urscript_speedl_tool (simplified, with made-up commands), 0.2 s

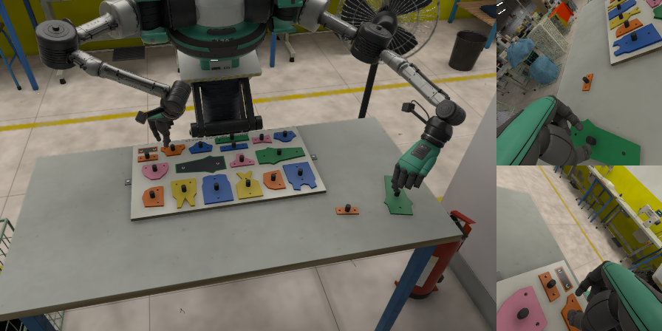R -258 723 899, 0 100 0, -68 0 74, 12, tips 15 27 124, 15 66 126, 6 43 73, -10 41 65, -22 39 57. L 415 746 738, 0 100 0, 76 0 65, 12, tips 15 -27 125, 15 -66 126, 7 -43 74, -10 -40 66, -21 -39 59. Base. Camera 783, 0 68 74, 100 0 0

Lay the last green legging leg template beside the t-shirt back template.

right: speedl(in_tool([0.082, -0.003, -0.035, -0.01, 0.00, 1.18]), a=5)
right: rq_move(222)
right: set_thumb([0.000, 0.000, 0.000])
right: set_index([0.000, 0.000, 0.000])
right: set_middle([0.000, -0.001, 0.005])
right: set_ring([0.000, 0.000, 0.000])
right: set_little([0.000, 0.000, 0.000])
left: speedl(in_tool([0.000, 0.000, 0.000, 0.00, 0.00, 0.00]), a=5)
left: rq_move(221)
left: set_thumb([0.000, 0.000, 0.000])
left: set_index([0.000, 0.000, 0.000])
left: set_middle([0.000, 0.000, 0.000])
left: set_ring([0.000, 0.000, 0.000])
left: set_little([0.000, 0.000, 0.000])
set_base([0.000, 0.000, 0.00])
